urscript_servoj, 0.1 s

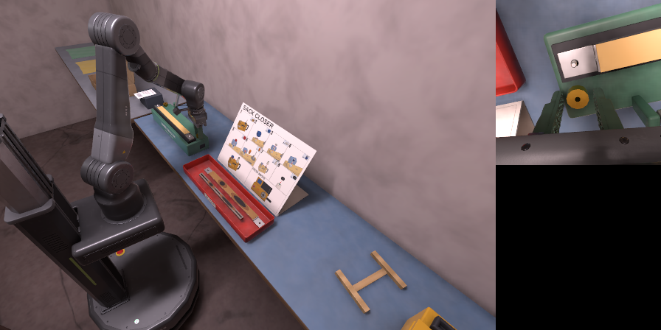R joints -35 33 95 0 52 -145, 463 201 95, 0 0 -100, 1 100 0, 37. Torso joints 412. Base. Camera 142 -732 787, 41 61 -68, 85 -52 4
servoj([-0.6053, 0.5769, 1.6579, 0.0038, 0.9090, -2.5261])
rq_move(170)
set_torso([0.412])
set_base([0.000, 0.000, 0.0000])

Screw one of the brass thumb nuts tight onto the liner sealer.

rq_move(255)
